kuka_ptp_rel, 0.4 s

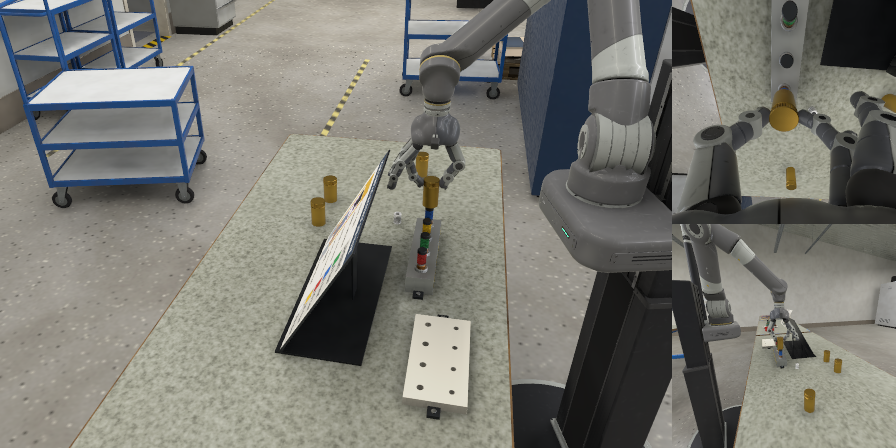R joints 103 33 79 131 -60 60 3, 372 -221 179, -1 0 -100, 97 -25 -1, 34, tips 0 -30 176, 30 95 176, 0 27 178, -30 101 174. Torso joints 857. Base. Camera 652 1032 854, -3 -84 -54, -100 5 -2

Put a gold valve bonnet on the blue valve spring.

PTP_REL {A1 -2.78, A2 1.50, A3 -3.52, A4 0.66, A5 -2.34, A6 -2.27, A7 2.87}
GRIP(18.7)
